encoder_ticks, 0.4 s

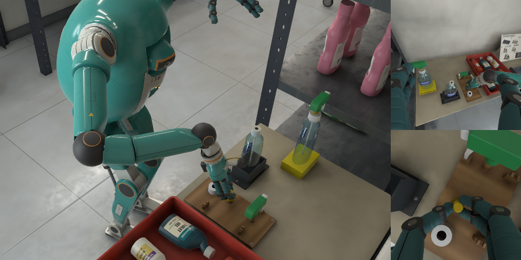R joints 52 71 -42 109 -118 67 -55, 529 -295 51, 39 10 -91, 24 -97 -1, 6, tips 0 -11 145, 12 13 146, -12 12 146. L joints 130 60 -59 131 -109 71 -11, 406 -46 493, 71 -56 -42, -60 -80 5, 126, tips 0 75 145, 12 -74 147, -12 -74 147. Torso joints 450. Base. Camera 723 -1152 1090, -26 69 -68, 92 40 6
2640,2861,1567,3289,706,2808,1419,6,0,-11,145,12,13,146,-12,12,146,3523,2735,1372,3535,804,2859,1925,126,0,75,145,12,-74,147,-12,-74,147,450,0,0,2048

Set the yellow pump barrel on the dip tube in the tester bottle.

2711,2892,1599,3317,792,2891,1407,0,0,-3,141,12,6,144,-12,5,144,3523,2735,1372,3535,804,2859,1925,126,0,75,145,12,-74,147,-12,-74,147,451,0,0,2048
